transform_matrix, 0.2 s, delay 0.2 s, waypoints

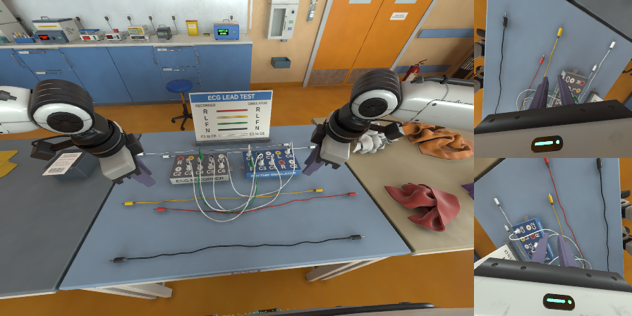R 452 -248 169, 24 1 -97, -86 46 -21, 24. L 446 230 169, 24 0 -97, 85 48 21, 24. Base. Head -4 46. Camera 151 -6 535, 70 -5 -72, -7 -100 0
right matrix: -0.445 -0.863 0.239 0.452 -0.888 0.459 0.005 -0.248 -0.114 -0.210 -0.971 0.169; gripper: 0.024
left matrix: -0.467 0.852 0.239 0.446 0.877 0.481 -0.001 0.230 -0.116 0.209 -0.971 0.169; gripper: 0.024
base: 0.000 0.000 0.000
head: -0.074 0.799

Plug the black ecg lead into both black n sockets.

right matrix: -0.335 -0.934 0.124 0.395 -0.929 0.305 -0.210 -0.298 0.159 -0.185 -0.970 0.152
left matrix: -0.358 0.926 0.119 0.386 0.921 0.329 0.210 0.260 0.156 0.184 -0.970 0.152
